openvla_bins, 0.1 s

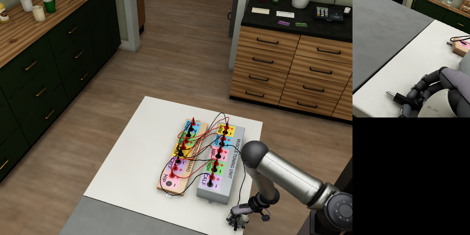R 240 447 1246, -17 94 29, -94 -24 24, 2, tips 14 27 91, 16 48 92, 5 36 63, -8 34 56. Base. Camera 1185, 1 -72 -69

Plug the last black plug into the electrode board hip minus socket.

128 128 128 128 128 128 0 129 135 124 130 121 123 128 128 126 128 128 127 128 128 128
